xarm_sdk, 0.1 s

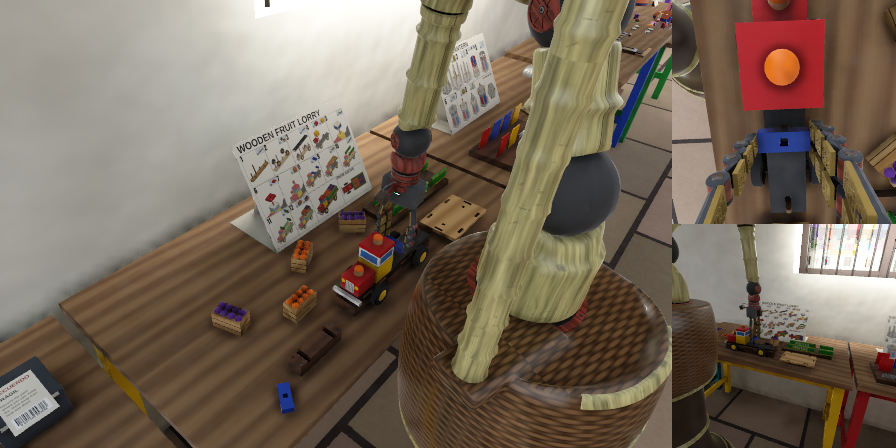R 428 -87 108, 1 0 -100, 96 28 1, 57. Base. Camera -237 570 871, 64 -46 -62, -55 -83 4
arm.set_servo_cartesian([428.4, -87.1, 107.8, 179.6, 0.1, 106.4])
arm.set_gripper_position(367)
base.move(0.0, 0.0, 0.0)

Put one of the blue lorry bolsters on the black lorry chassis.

arm.set_servo_cartesian([429.1, -86.0, 104.4, 179.6, 0.1, 106.4])
arm.set_gripper_position(305)
